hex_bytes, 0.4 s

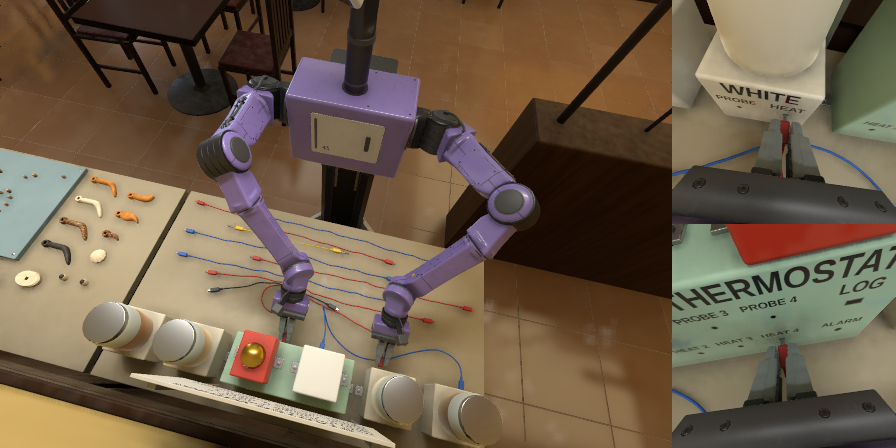R -96 934 141, -16 71 -69, -97 0 23, 12. L 177 935 79, -15 71 -69, -97 0 22, 12. Base. Camera 993, 5 88 47, 100 -5 0

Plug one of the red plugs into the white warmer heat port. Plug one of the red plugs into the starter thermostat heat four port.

8317FF830800800800FFF83580183B7EF80D7EDFFF7FC800801
